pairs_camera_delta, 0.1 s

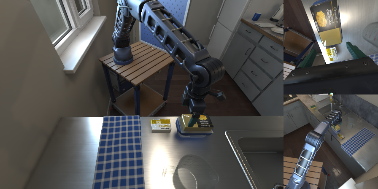R 204 86 564, 0 69 72, 0 72 -69, 99. Camera 619, 0 -69 -72

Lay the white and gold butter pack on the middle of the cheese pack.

position x=-65 y=+3 z=+15 grip=-5
